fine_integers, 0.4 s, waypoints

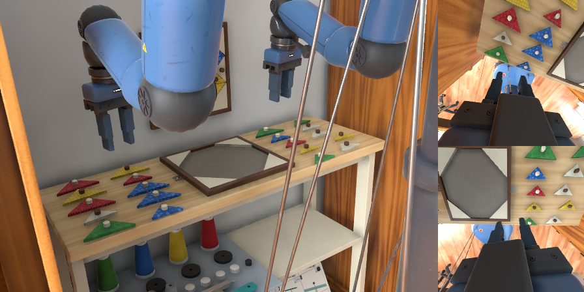R 443 -332 184, 10 -1 -99, 0 -100 1, 36. L 484 128 187, 1 -1 -100, 0 -100 1, 36. Base. Camera -265 537 490, 69 -63 -37, -69 -72 -6
44283,-33198,18440,31290,-10,1588,3580,48390,12803,18663,31317,1,87,3648,0,0,0

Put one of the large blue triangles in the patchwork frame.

44716,-34024,17909,31400,-15,1519,3580,48845,11972,18528,31415,2,-5,3648,4434,-8437,-1503
